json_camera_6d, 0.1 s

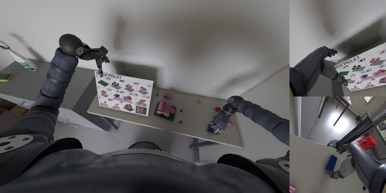R 492 216 681, 0 52 85, -52 73 -45, 76, tips 15 1 124, 24 92 125, 6 92 125, -10 40 66, -21 40 59. L -237 -169 568, 0 52 85, -9 85 -52, 96, tips 15 12 123, 21 -106 124, 4 -106 125, -13 -107 122, -28 -104 102. Base. Camera 1508, 0 -52 -85
{"right": {"position": [0.492, 0.216, 0.681], "rotation": [0.855, 0.442, -0.270, -0.518, 0.729, -0.447], "gripper": 0.076, "thumb": [0.015, 0.001, 0.124], "index": [0.024, 0.092, 0.125], "middle": [0.006, 0.092, 0.125], "ring": [-0.010, 0.040, 0.066], "little": [-0.021, 0.040, 0.059]}, "left": {"position": [-0.237, -0.169, 0.568], "rotation": [0.996, 0.077, -0.047, -0.090, 0.850, -0.519], "gripper": 0.096, "thumb": [0.015, 0.012, 0.123], "index": [0.021, -0.106, 0.124], "middle": [0.004, -0.106, 0.125], "ring": [-0.013, -0.107, 0.122], "little": [-0.028, -0.104, 0.102]}, "base": [0.000, 0.000, 0.000]}

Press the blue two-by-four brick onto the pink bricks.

{"right": {"position": [0.491, 0.225, 0.696], "rotation": [0.856, 0.442, -0.270, -0.518, 0.729, -0.448], "gripper": 0.072, "thumb": [0.015, 0.006, 0.124], "index": [0.024, 0.089, 0.125], "middle": [0.006, 0.091, 0.125], "ring": [-0.010, 0.040, 0.066], "little": [-0.021, 0.040, 0.059]}, "left": {"position": [-0.237, -0.169, 0.568], "rotation": [0.996, 0.077, -0.047, -0.090, 0.850, -0.519], "gripper": 0.096, "thumb": [0.015, 0.012, 0.123], "index": [0.021, -0.106, 0.124], "middle": [0.004, -0.106, 0.125], "ring": [-0.013, -0.107, 0.122], "little": [-0.028, -0.104, 0.102]}, "base": [0.000, 0.000, 0.000]}
